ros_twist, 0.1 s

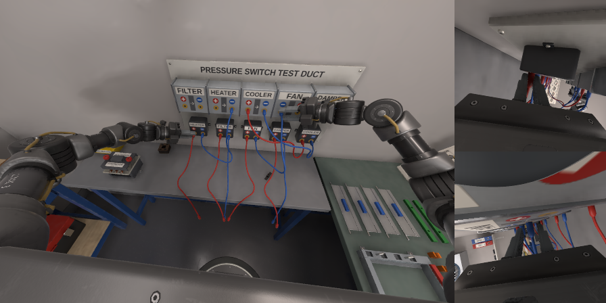R 663 -165 1174, 44 81 -38, 1 -42 -91, 28. L 681 243 1007, 42 -82 -39, 0 -43 90, 12. Base. Head 6 49. Camera 123 9 1532, 66 7 -75, 10 -100 0

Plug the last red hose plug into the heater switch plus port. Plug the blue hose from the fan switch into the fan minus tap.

right_twist: {linear: {x: 0.006, y: 0.010, z: 0.001}, angular: {x: 0.00, y: 0.00, z: 0.00}}
right_gripper: {position: 0.028}
left_twist: {linear: {x: -0.046, y: 0.011, z: -0.001}, angular: {x: 0.00, y: 0.00, z: 0.00}}
left_gripper: {position: 0.000}
cmd_vel: {linear: {x: 0.003, y: 0.000}, angular: {z: -0.01}}
head: {pan: 0.00, tilt: 0.00}
